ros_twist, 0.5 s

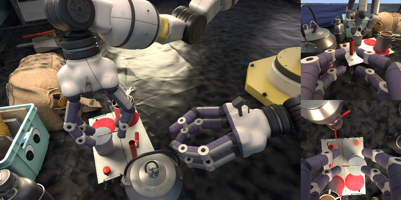R 1023 -182 215, 7 22 -97, 96 -28 1, 64, tips 29 -45 235, 29 45 235, -29 44 234, -29 -44 235. L 849 -30 185, 77 -54 -34, -57 -82 0, 30, tips 29 28 235, 29 -28 234, -29 -28 234, -29 28 234. Camera 1086 210 652, -38 -64 -66, -83 55 -6

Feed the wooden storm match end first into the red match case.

right_twist: {linear: {x: -0.013, y: 0.000, z: 0.009}, angular: {x: -0.26, y: -0.17, z: 0.53}}
right_gripper: {position: 0.045}
right_thumb: {thumb_x: 0.000, thumb_y: 0.020, thumb_z: -0.002}
right_index: {index_x: 0.000, index_y: -0.023, index_z: -0.002}
right_middle: {middle_x: 0.000, middle_y: -0.022, middle_z: -0.002}
right_ring: {ring_x: 0.000, ring_y: 0.023, ring_z: -0.002}
left_twist: {linear: {x: 0.000, y: 0.000, z: 0.000}, angular: {x: 0.00, y: 0.00, z: 0.00}}
left_gripper: {position: 0.030}
left_thumb: {thumb_x: 0.000, thumb_y: 0.000, thumb_z: 0.000}
left_index: {index_x: 0.000, index_y: 0.000, index_z: 0.000}
left_middle: {middle_x: 0.000, middle_y: 0.000, middle_z: 0.000}
left_ring: {ring_x: 0.000, ring_y: 0.000, ring_z: 0.000}
